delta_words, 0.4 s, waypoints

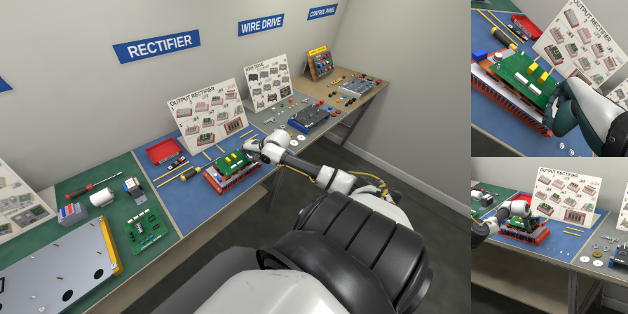R 62 617 535, -6 100 6, -71 -8 70, 1, tips 18 35 106, 18 57 108, 6 44 68, -10 41 61, -22 40 56. Base. Head -39 48. Camera 698, 0 75 67, 100 0 0

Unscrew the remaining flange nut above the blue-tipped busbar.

R left 1 ccw 30 close 1t500502499i501496498m500500501r500500500l501499500 B500500500
